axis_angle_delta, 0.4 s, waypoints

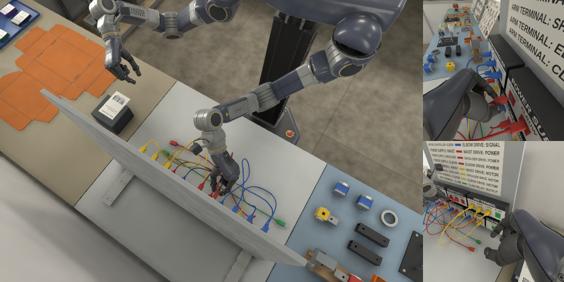R 415 -364 273, -2 62 -79, 96 24 17, 12, tips 15 28 124, 15 66 126, 7 43 74, -10 40 66, -21 39 59. L 579 78 179, 59 2 -81, 1 -100 -2, 3, tips 16 -34 124, 16 -59 125, 7 -45 63, -10 -43 56, -21 -42 51. Base. Camera 738 181 1056, -31 -23 -92, -54 84 -3

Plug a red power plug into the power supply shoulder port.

right position: 0.0 0.0 0.0; rotation: -0.99 -0.07 0.07 0.1; gripper: 1.2; thumb: -0.1 0.0 0.0; index: 0.0 0.0 0.0; middle: 0.0 0.0 0.0; ring: 0.0 0.0 0.0; little: 0.1 0.0 -0.1
left position: 0.5 0.0 0.0; rotation: 0.58 0.70 -0.42 1.4; gripper: 0.0; thumb: 0.0 -0.7 -0.2; index: 0.1 0.8 -0.2; middle: 0.0 0.0 0.0; ring: 0.0 0.0 0.0; little: 0.0 0.0 0.0
base: 0.0 0.0 0.0
